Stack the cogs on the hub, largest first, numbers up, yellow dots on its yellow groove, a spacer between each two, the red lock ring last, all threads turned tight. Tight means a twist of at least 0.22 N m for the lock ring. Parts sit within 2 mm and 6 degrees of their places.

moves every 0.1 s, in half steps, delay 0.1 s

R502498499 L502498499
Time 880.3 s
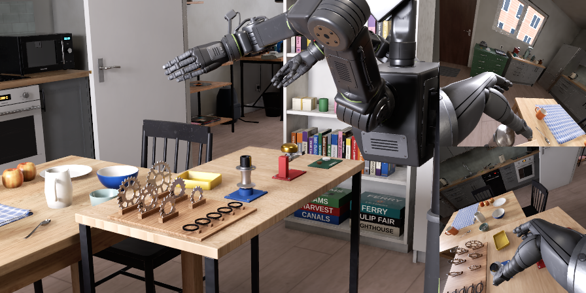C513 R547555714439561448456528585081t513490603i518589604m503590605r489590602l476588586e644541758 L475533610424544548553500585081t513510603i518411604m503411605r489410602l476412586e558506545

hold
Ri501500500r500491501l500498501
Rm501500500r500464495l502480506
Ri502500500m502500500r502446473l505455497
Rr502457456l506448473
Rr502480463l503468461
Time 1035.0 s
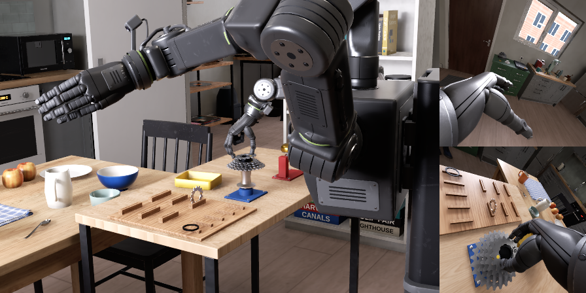C513 R514606691513599500401513498039t513515604i520567606m505567605r492533552l482533547e601554669 L436533492417545533537500593081t513510603i518411604m503411605r489410602l476412586e529506443

Rt499492500i500504499m500505500r500500502l500500501
R503492496
Ri500503500l500499502
Rr500500502
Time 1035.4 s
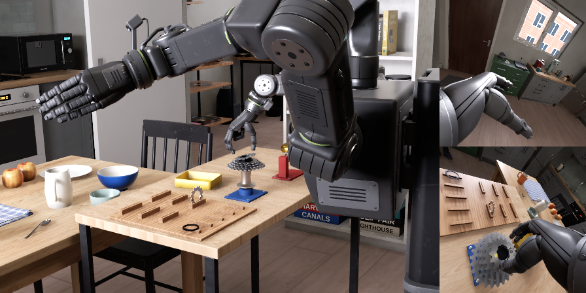C513 R514604690513599500401513498051t512508604i520571605m505571605r492533554l482532548e602554669 L436533492417544533537500593081t513510603i518411604m503411605r489410602l476412586e529506443

Rl500500502
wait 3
R500504500500506500500
R498508501500512500500
R498510501499514498500
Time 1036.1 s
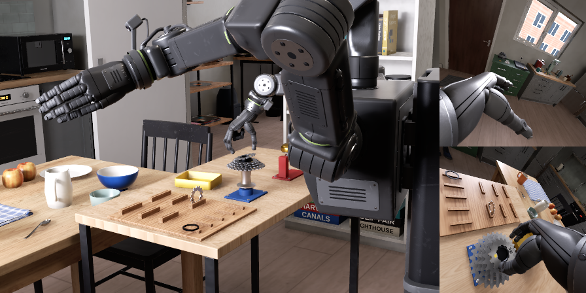C513 R514605691513599500401513500051t512508604i520571605m505571605r492533555l482533550e601554669 L436533492417544533537500593081t513510603i518411604m503411605r489410602l476412586e529506443

R500510500497514499500
R502512499
R502514499500506500500
R502512499
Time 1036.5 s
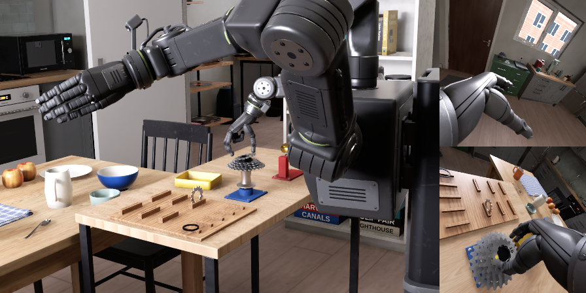C513 R514607691514599498401514507051t512508604i520571605m505571605r492533555l482533550e601554669 L436533492417545533537500593081t513510603i518411604m503411605r489410602l476412586e529506443

R502508499
R503504496500494500500
R505502497500488500500
R507500496500486500500
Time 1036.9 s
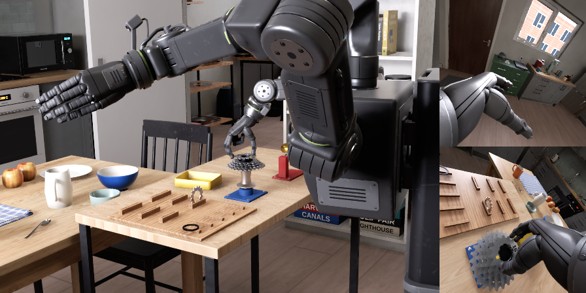C513 R514608691514599498401514507052t512507604i520571605m505572605r492533555l482533550e601554669 L436533492417544533537500593081t513510603i518411604m503411605r489410602l476412586e529506443

R507498496501486502500t501500500
R507498496
hold
hold
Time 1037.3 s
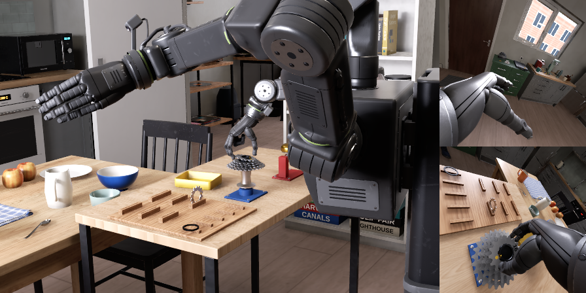C513 R515608690513599499401513499052t513507604i520572605m505572605r492533555l482533550e602555669 L436533492417545533537500593081t513510603i518411604m503411605r489410602l476412586e529506443

R504500498m500499500
R502502499m500498501
R499502498i500498501
R497500499
R496494500
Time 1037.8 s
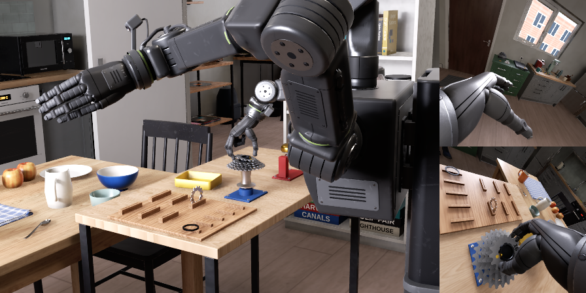C513 R515609690513599499401513499051t513507604i520571606m505571606r492533555l482533550e602555669 L436533492417544533537500593081t513510603i518411604m503411605r489410602l476412586e529506443

R497480499m500500499
R499466498i500500499
R501468497500500500500
Rm500501500
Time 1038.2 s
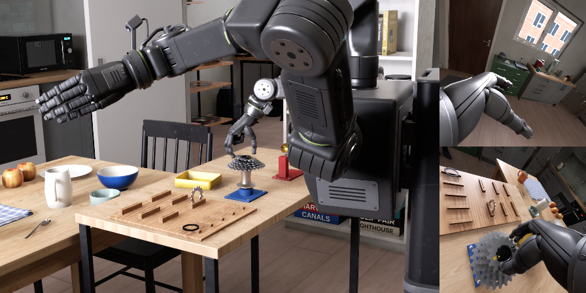C513 R514607691513599499401513499050t513507604i520570606m505570605r492533555l482533550e601554669 L436533492417545533537500593081t513510603i518411604m503411605r489410602l476412586e529506443

Ri500501500
hold
hold
hold
hold
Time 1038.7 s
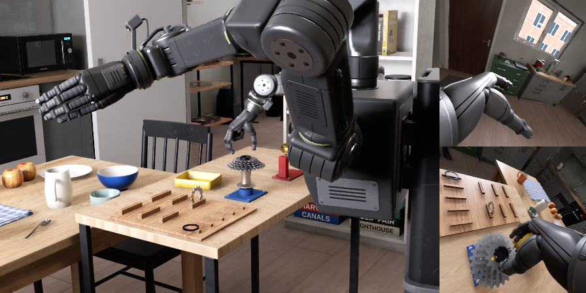C513 R514604691513599499401513499051t513507604i520571605m505571605r492533555l482533550e601554669 L436533492417545533537500593081t513510603i518411604m503411605r489410602l476412586e529506443

hold
R489496474
R477494447499498503500
R459498407500496504500
R447504379501496506500
R440516362501496506500
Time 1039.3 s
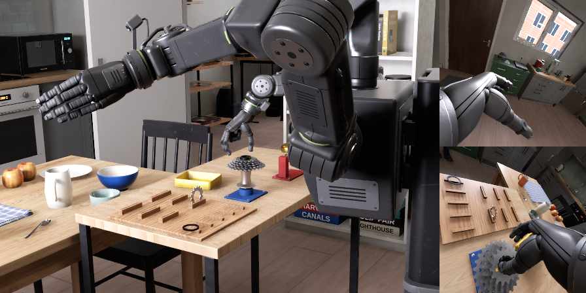C513 R509604681512599500401512498051t513507604i520571605m505571605r492533555l482533550e599553669 L436533492417545533537500593081t513510603i518411604m503411605r489410602l476412586e529506443

R438528357499496507500e446478505
R438538357497494508500
R439540358497494508500
R439542358497494508500
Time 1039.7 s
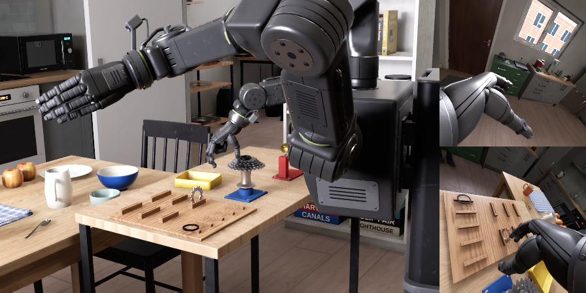C513 R499608660509600500400509496051t513507604i520571605m505571605r492533555l482533550e592550670 L436533492417545533537500593081t513510603i518411604m503411605r489410602l476412586e529506443

R439544358500496509500
R439544358500496509500
R439544358500496509500e373504475
R443546367497494508500
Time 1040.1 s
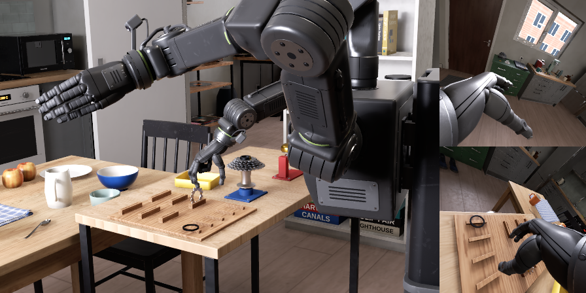C513 R488616636505600501400505493051t513507604i520571605m505571605r492533555l482533550e574549669 L436533492417545533537500593081t513510603i518411604m503411605r489410602l476412586e529506443

R450550384
R466550421498496505500
R483544457
R494528485
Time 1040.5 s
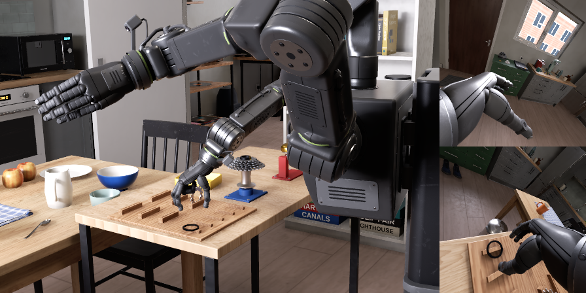C513 R479624616502600500401502490051t513507604i520571605m505571605r492533555l482533550e555552664 L436533491417545533537500593081t513510603i518411604m503411605r489410602l476412586e529506443

hold
hold
hold
hold
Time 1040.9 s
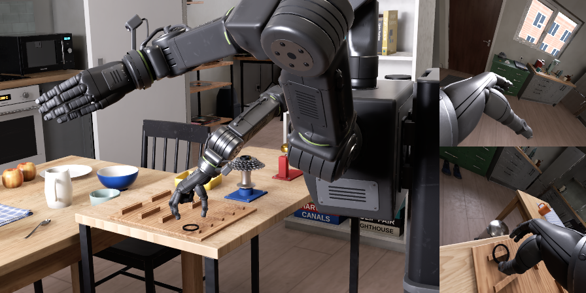C513 R478628614500600500401500490051t513507604i520571605m505571605r492533555l482533550e553555663 L436533492417544533537500593081t513510603i518411604m503411605r489410602l476412586e529506442

hold
hold
R504500503
hold
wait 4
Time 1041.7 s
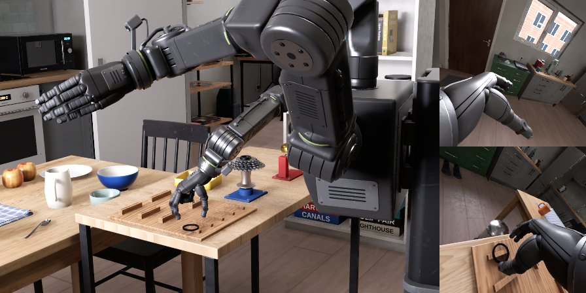C513 R478628614500600500401500490051t513507604i520571605m505571605r492533555l482533550e553555664 L436533492417545533537500593081t513510603i518411604m503411605r489410602l476412586e529506442

hold
R502510499
R502522499
R502534499
R500538500e491520496
R502532499e491516496
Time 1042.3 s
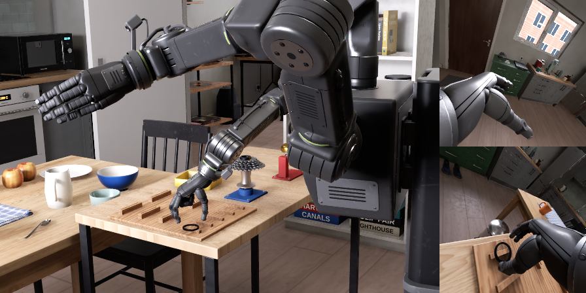C513 R478632614500600500401500490051t513507604i520571605m505571605r492533555l482533550e552558663 L436533492417545533537500593081t513510603i518411604m503411605r489410602l476412586e529506442

R503522501e494510496
hold
hold
R502500499
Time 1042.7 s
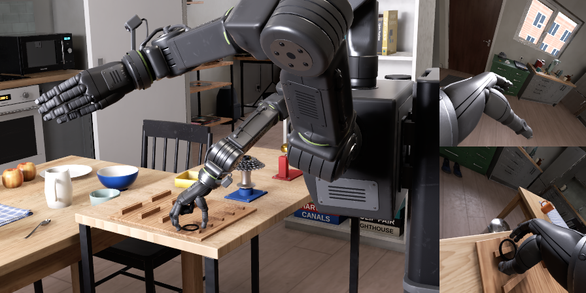C513 R478636614500600500401500490051t513507604i520571605m505571605r492533555l482533550e552559663 L436533492417545533537500593081t513510603i518411604m503411605r489410602l476412586e529506442

Rt500503500i500497500m500497500
Rt500505500i500495500m500495500
Rt500505500i500495500
Rt500505500i500495500m500495500
Rt500501500i500499500m500499500
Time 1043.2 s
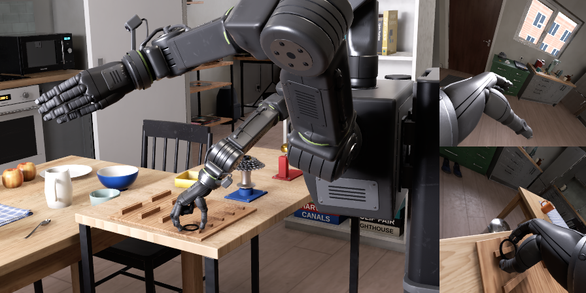C513 R478636614500600500401500490041t513512604i520566605m505566605r492533555l482533550e552559663 L436533492417545533537500593081t513510603i518411604m503411605r489410602l476412586e529506442

Rt500505500i500497500m500498500
Rt500512498i500495499m500495499r500501498l501501498
Rt501518497i499491499m500492498r500500497
Rm500492498
Rt501517497i499490499m500490498r500500498l500500498
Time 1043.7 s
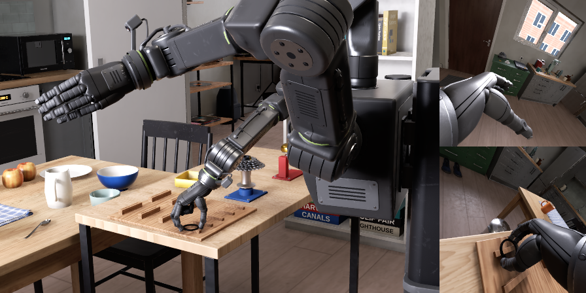C513 R478636614500600500401500490037t513515604i520565605m505565605r492534553l482533549e552559663 L436533492417545533537500593081t513510603i518411604m503411605r489410602l476412586e529506442

Rt501516497r500500498
Rt501515497i499492498m500492498r500500498l500500498
Rt501513498i499494499m500494499r500500498l501500498
Rt501510498i499495499m500495499r500500498
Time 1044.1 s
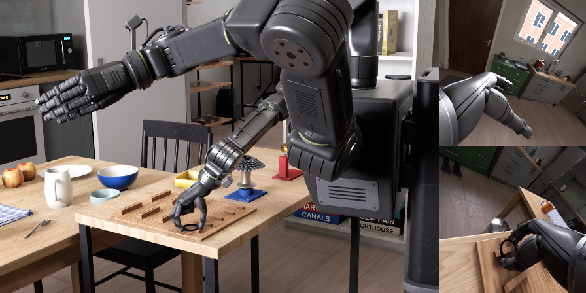C513 R478636614500600500401500490037t513515604i520564605m505564605r492533551l482533546e552559663 L436533492417545533537500593081t513510603i518411604m503411605r489410602l476412586e529506442

Rt501509499i500496500m500496499r500500498l500501498
R503492501t501508499r500501498
R504482503
R510462515l500501499
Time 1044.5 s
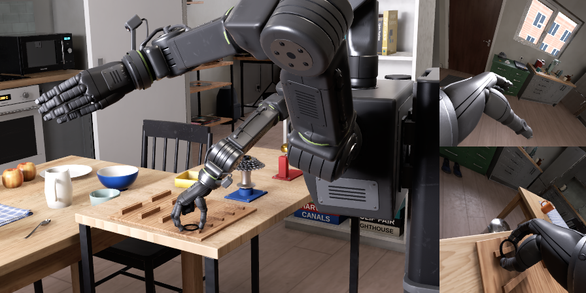C513 R478635614500600500401500490038t513514604i520564605m505565605r492534548l482534544e552559663 L436533492417545533537500593081t513510603i518411604m503411605r489410602l476412586e529506442

R519444533501500502500t500509499r500501499
R530432559503500501500
R543430579
R551438595504500500500e599460526
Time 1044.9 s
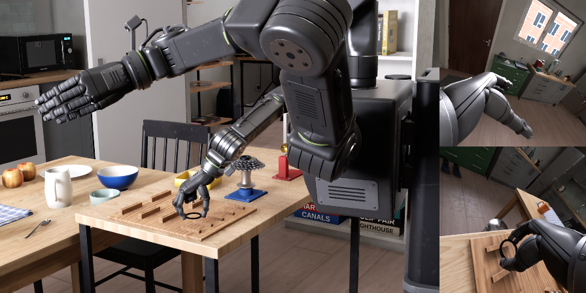C513 R480628619500600501401500490038t513514605i520564606m505564605r492535547l482535543e558555666 L436533492417545533537500593081t513510603i518411604m503411605r489410602l476412586e529506442

R557448606e611474524
R557454610504500500500e613496518
R558458614504500500500e609510511
R558460614506500499500e608514505
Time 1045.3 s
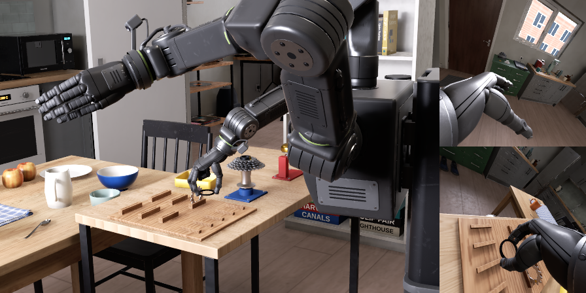C513 R491617639499600503401500490038t513514605i520564606m505564605r492535547l482535543e582551670 L436533492417544533537500593081t513510603i518411604m503411605r489410602l476412586e529506442

R558458614
R558458612504500500500
R558458612504500500500
R558462612506500499500
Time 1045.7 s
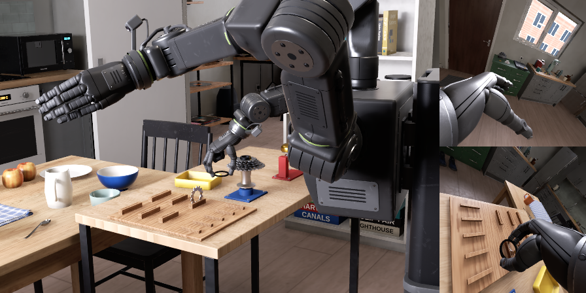C513 R499611656499600505401500490038t513514605i520564606m505564605r492535547l482535543e595553670 L436533492417545533537500593081t513510603i518411604m503411605r489410602l476412586e529506443

R559466611t501508499r499501500
R556474609505500497500
R553482599
R542496582504500500500
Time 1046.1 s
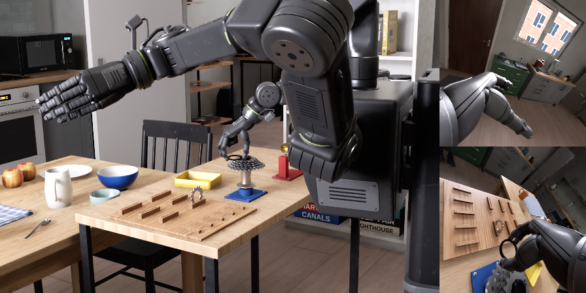C513 R510605678500600508401500490038t513514605i520564606m505564605r491536547l482535543e607557668 L436533492417544533537500593081t513510603i518411604m503411605r489410602l476412586e529506443

R535506563
R525512544
R517510529
R510506515502502499500
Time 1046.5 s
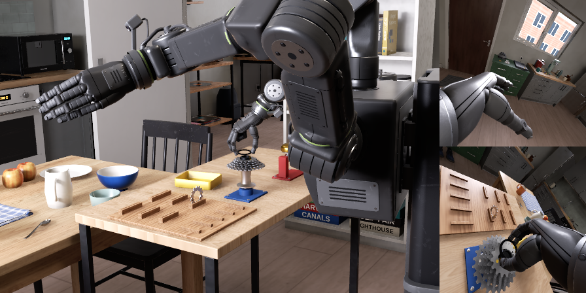C513 R516605688499600509401500489038t513514605i520564606m505564605r491536547l482535543e610558667 L436533492417544533537500593081t513510603i518411604m503411605r489410602l476412586e529506443

hold
hold
R501498497502500499500
hold
